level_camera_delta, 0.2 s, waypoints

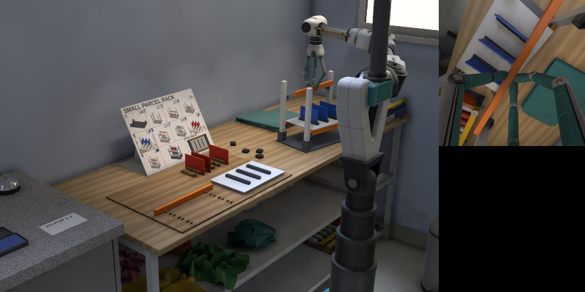R 446 689 2604, 1 100 -1, -71 1 70, 6, tips 0 -14 199, 4 6 197, -3 6 197. Base. Camera 945, 0 36 93, 100 0 0

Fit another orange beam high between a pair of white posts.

R492497505500500500501t500517494i486489493m515488492 B500500500
